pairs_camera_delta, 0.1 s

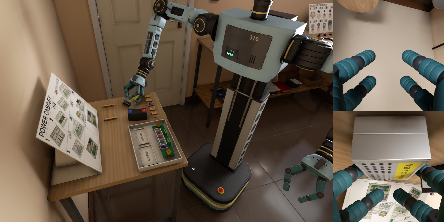R -208 -79 1166, -43 90 -5, 83 37 -42, 49, tips 19 -31 130, 19 34 131, -19 14 127, -19 -14 127. L 394 250 622, -64 77 6, 58 53 -62, 30, tips 19 23 131, 19 -23 131, -19 -24 131, -19 23 131. Base. Camera 733, 2 -77 -64

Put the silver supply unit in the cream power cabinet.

R: position x=+0 y=+0 z=+0 grip=-16 thumb thumb_x=+0 thumb_y=+32 thumb_z=-12 index index_x=+0 index_y=-50 index_z=-24 middle middle_x=+0 middle_y=-28 middle_z=-16 ring ring_x=+0 ring_y=+28 ring_z=-16 | L: position x=+0 y=+0 z=+0 grip=-1 thumb thumb_x=+0 thumb_y=+0 thumb_z=+0 index index_x=+0 index_y=+0 index_z=+0 middle middle_x=+0 middle_y=+0 middle_z=+0 ring ring_x=+0 ring_y=+0 ring_z=+0 | base forward=+0 left=+0 turn_left=+0.0
